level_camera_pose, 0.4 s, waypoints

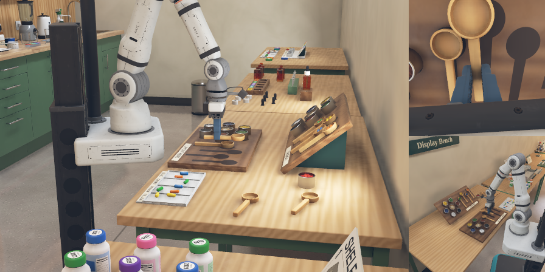R 41 471 1752, 1 100 1, -12 1 -99, 12. Base. Camera 541, 0 26 97, 100 1 0
R510618688501600501488501401012 B500500500

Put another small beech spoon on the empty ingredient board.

R508624685501600500480500402008
